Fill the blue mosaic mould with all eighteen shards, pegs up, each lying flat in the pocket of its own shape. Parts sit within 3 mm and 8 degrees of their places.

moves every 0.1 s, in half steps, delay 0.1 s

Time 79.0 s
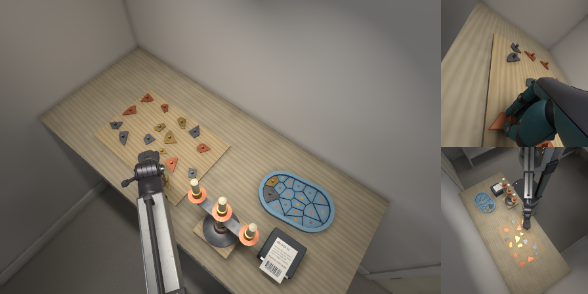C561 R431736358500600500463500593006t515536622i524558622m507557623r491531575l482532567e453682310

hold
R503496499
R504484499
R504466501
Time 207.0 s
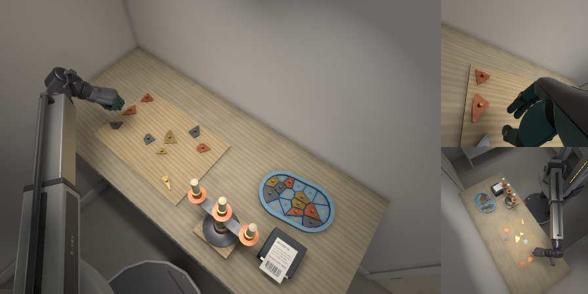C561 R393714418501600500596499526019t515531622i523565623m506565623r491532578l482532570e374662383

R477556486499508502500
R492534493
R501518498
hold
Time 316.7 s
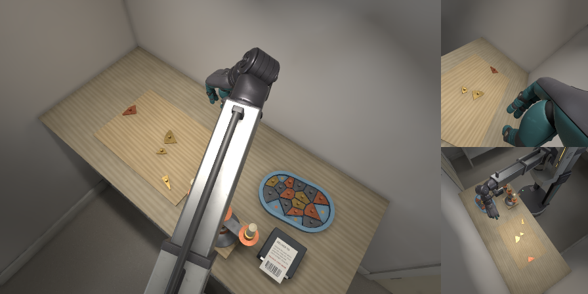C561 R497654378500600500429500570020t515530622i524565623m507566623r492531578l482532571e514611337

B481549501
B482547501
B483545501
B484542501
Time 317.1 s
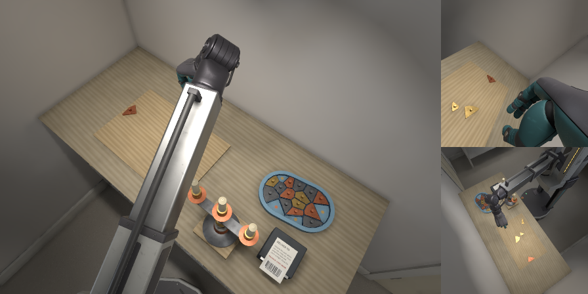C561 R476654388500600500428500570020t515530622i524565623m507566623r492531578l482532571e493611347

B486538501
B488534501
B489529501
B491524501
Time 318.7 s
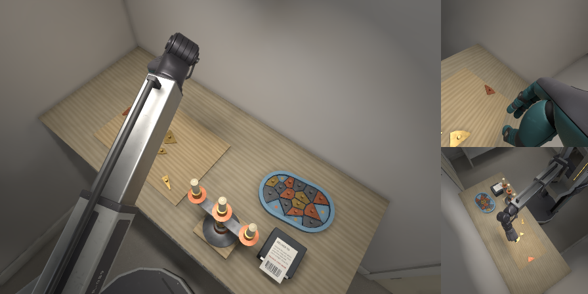C561 R453669404500600500425500566020t515530622i524565623m507566623r492531578l482532571e468621364

R500602511500492500500
R499602508500492500500
R499602504500490500500
R496602501501488498500
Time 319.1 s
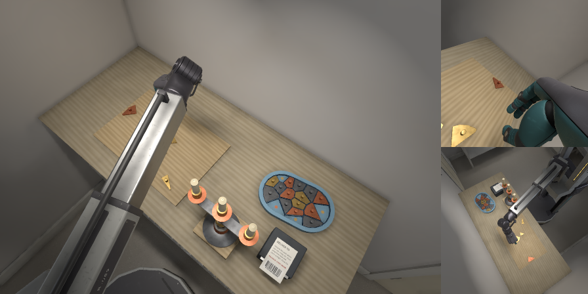C561 R452691406499600499421500561020t515530622i524565623m507566623r492531578l482532571e469641368

R491600495501486498500
R489596488502482501500
R488580481502476501500
R486560474500470500500
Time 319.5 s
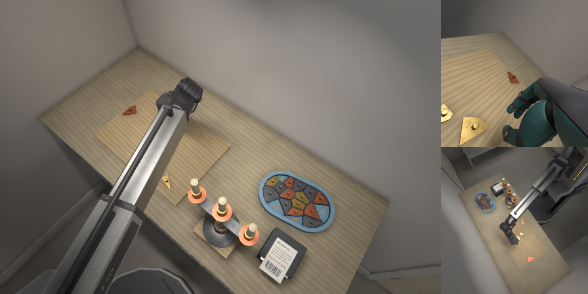C561 R450713404500600500414500550020t515530622i524565623m507566623r492531578l482532571e468660370

R487548472500470500500
R492542476500472500500
R495534483498482499500
R498528493498492499500
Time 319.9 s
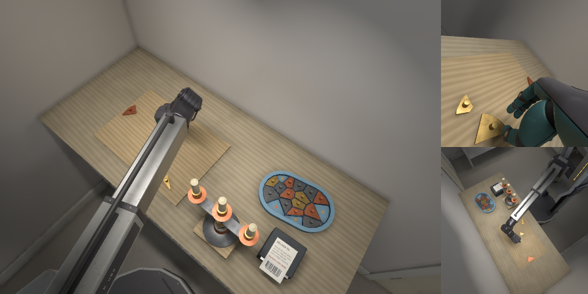C561 R447724399500600501405500531020t515530622i524565623m507566623r492531578l482532571e467671370

R501516498
R503506499
hold
hold
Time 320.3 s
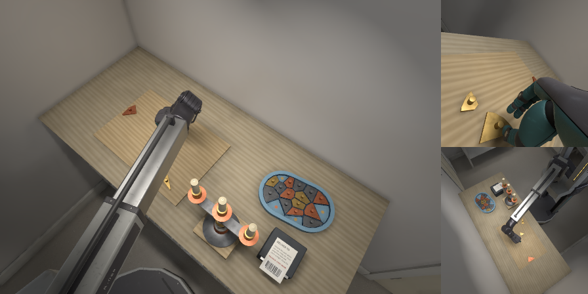C561 R447727398500600500404500529020t515530622i524565623m507566623r492531578l482532571e467674371

hold
hold
hold
R500498500
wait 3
R501510496
R500522494501500503500
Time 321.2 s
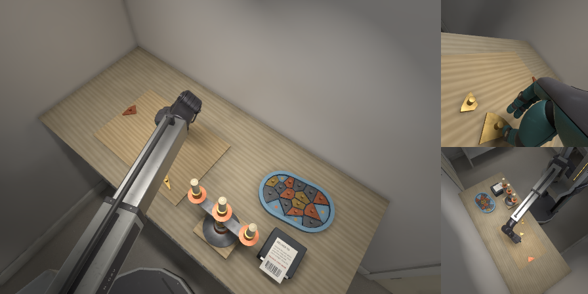C561 R447727399500600500404500529020t515530622i524565623m507566623r492531578l482532571e467674371

R500530494
R501532496
R503528499
R503520499
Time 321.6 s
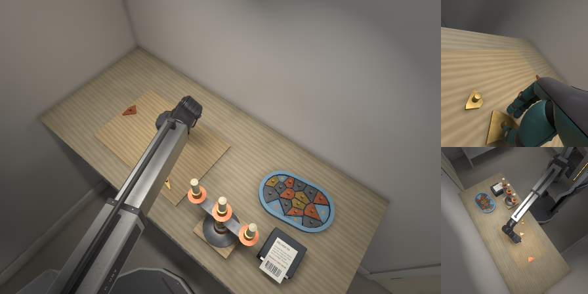C561 R447733398499600500404499529020t515530622i524565623m507566623r492531578l482532571e467680369

hold
hold
Rt500501500i500498500m500497500
Rt500504500i500495499m500494499
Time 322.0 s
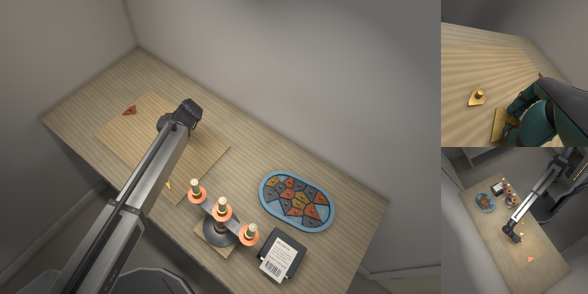C561 R447736398499600500404499529020t515530622i524565623m507566623r492531578l482532571e467682369

hold
Rt500504500i500496499m500494500
Rt500504500i500499500m500496500
Rt500504500m500496500
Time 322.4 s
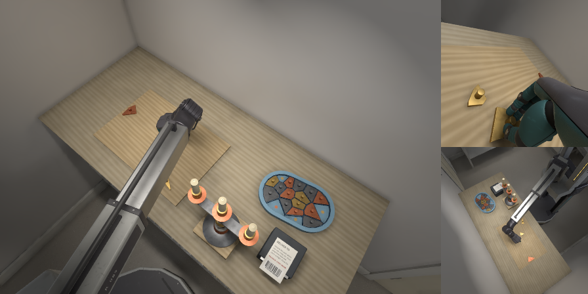C561 R447736398499600500404499529011t515534622i524560622m507560622r492531578l482532571e467682369

Rt500499500m499500500
Ri500499500
hold
Ri500498500
Ri500496499
Ri500496499
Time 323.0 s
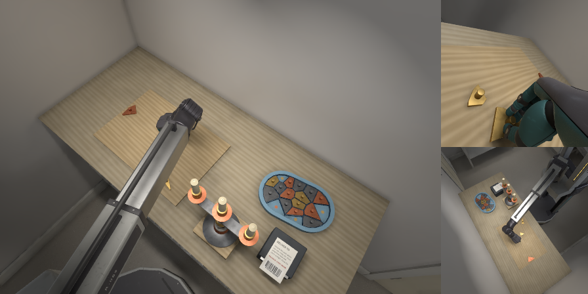C561 R447736398499600500404499529010t515534622i524558622m506558623r492531578l482532571e467682369

Ri500496499m501500500
Ri500497499
Ri500496499
Rt500505499i499499500m500498499r500500499l501500499
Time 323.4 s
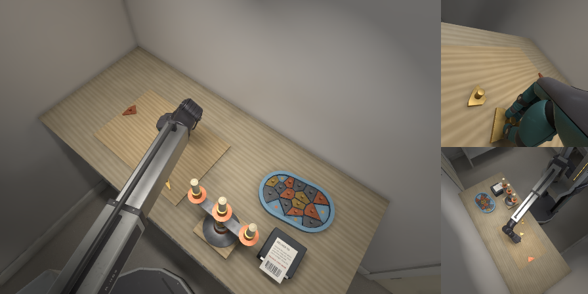C561 R447736398499600500404499529008t515533622i524554621m507558623r492531578l482532571e467682369

Rr500499497l501500497
Rt500506499m499497499r500499496
Rt501504499i500498499r500499496l501499497
Rr500499496l501500497
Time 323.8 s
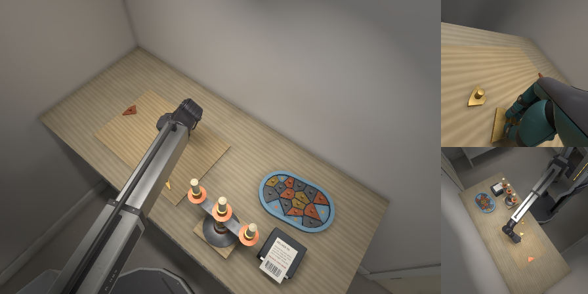C561 R447736398499600500404499529006t515535622i523555621m506558623r492531576l482532568e467682369

Rl501500498
Rr500500497
R500486500
R502468501499502497500
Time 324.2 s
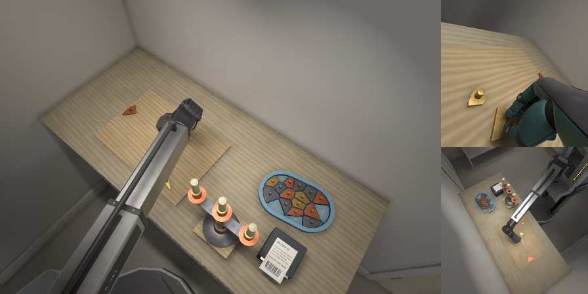C561 R447736398499600500404499529005t515535622i524554621m506557623r492530572l482531565e467682369

R505448504499508497500
R505436510500514500500
R508450520500524500500
R514474526500532500500t499503499l501500500
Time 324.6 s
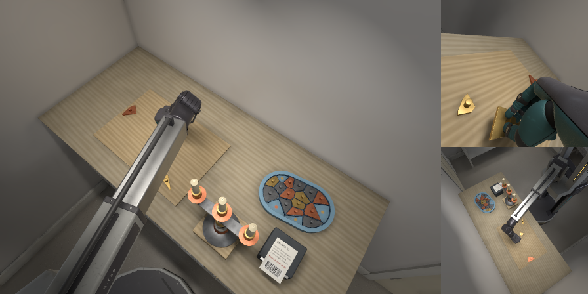C561 R447724399500600500407500537005t515535622i524554621m506557623r492530572l482531565e466673369

R517484529502534501500
R520484528502536501500
R520484526500536500500
R521484524500536500500
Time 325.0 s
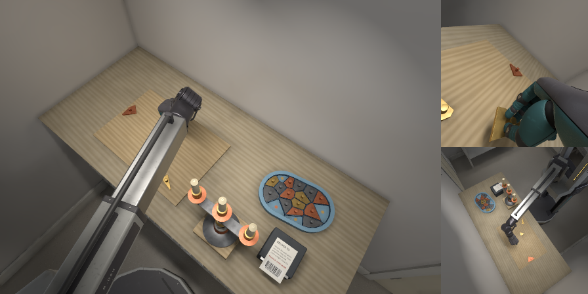C561 R450721405500600500418500557005t515535622i524554620m506557623r492530572l483531565e467669369

R524482523502536501500
R528480523502536501500
R529474521503534499500
R529470519501534498500
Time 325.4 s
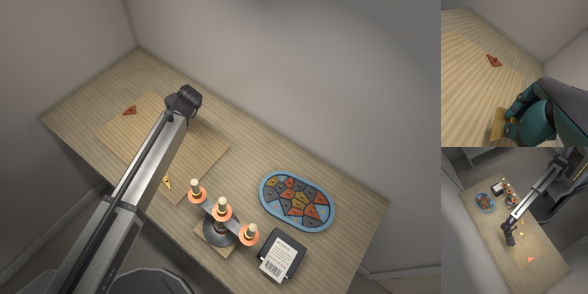C561 R456717412500600500440500580005t515535622i524554620m506557623r492530572l483531565e468666368

R530462517500536500500
R533456516502536501500
R534452512501536498500
R535450508501534498500
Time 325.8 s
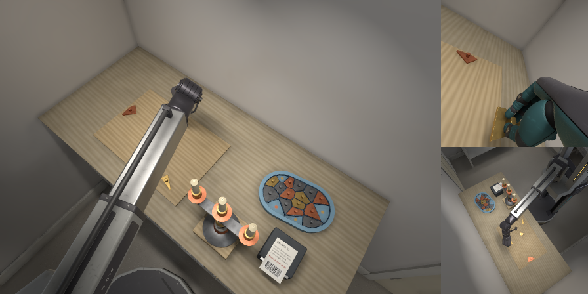C561 R461709415499600500460500592005t515535622i524554620m506557623r492530572l483531565e468659368

R534446506500534500500
R535446504500536500500
R535444502501536498500
R535444497501534498500
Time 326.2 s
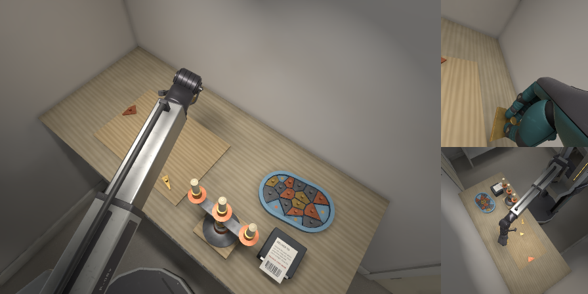C561 R470696417500600499490501600005t515535622i524554620m506557623r492530572l483531565e468649367

R536444494500534500500
R535444491500534500500
R534444489501536498500
R533446484501536498500
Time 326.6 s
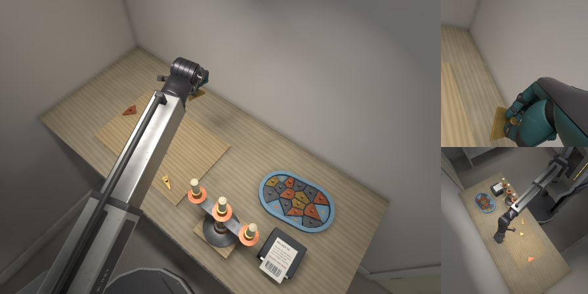C561 R477685416500600500514500599005t515535622i524554620m506557623r492530572l483531565e468638365

R534444480500534500500
R535444478500534500500
R532444475500536500500
R531444473500534500500
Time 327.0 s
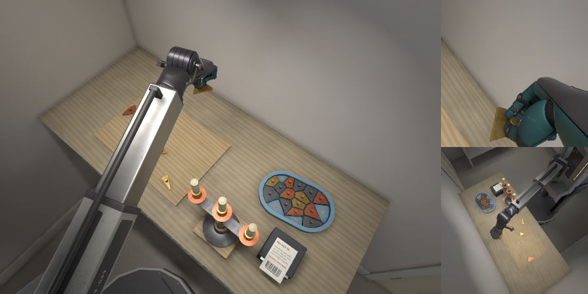C561 R485672412500600500543500590005t515535622i524554620m506557623r492530572l483531565e468628362

R529448472498532499500
R525452471498530499500
R519464477500524500500
R512478485501514498500
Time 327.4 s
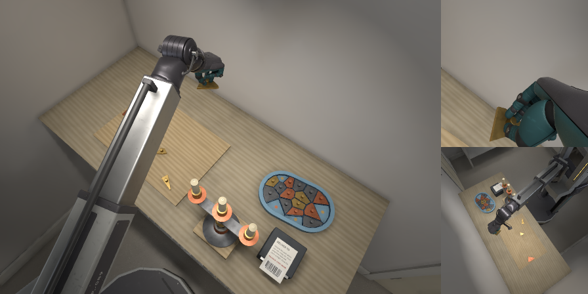C561 R490661406500600500564500577005t515535622i524554620m506557623r492530572l483531565e468618359

R507490492498506499500
hold
hold
hold
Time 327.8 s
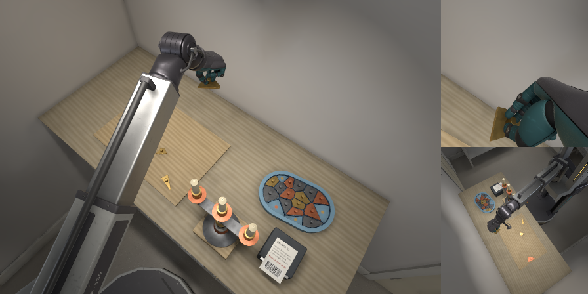C561 R491659404500600500567500574005t515535622i524554620m506557623r492530572l483531565e467615359

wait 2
B501496500
B504488500
B506479500
B508471500
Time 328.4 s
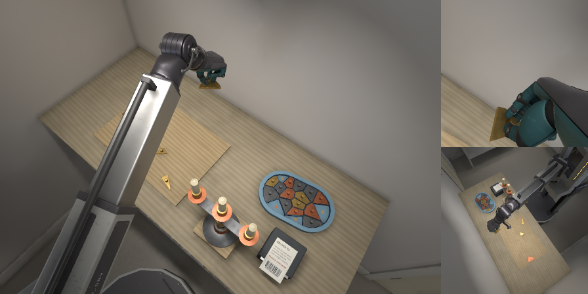C561 R492659404500600499567500574005t515535622i524554620m506557623r492530572l483531565e470615357

B511462500
B514455500
B515450500
B516445500
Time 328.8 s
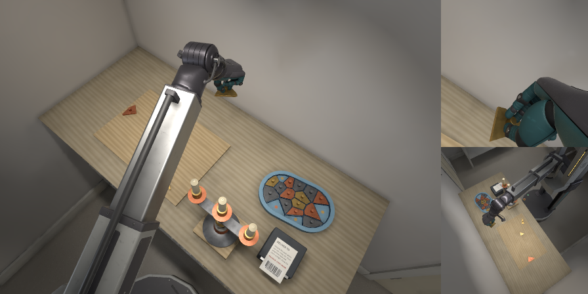C561 R508659394500600500567500574005t515535622i524554620m506557623r492530572l483531565e484615348

B518440500
B519436500
B519435500
B519435500
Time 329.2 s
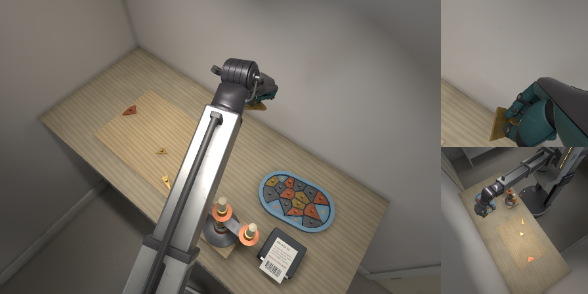C561 R531659380500600500567500574005t515535622i524554620m506557623r492530572l483531565e507615334

B519436500
B519438500
B518441500
B516444500
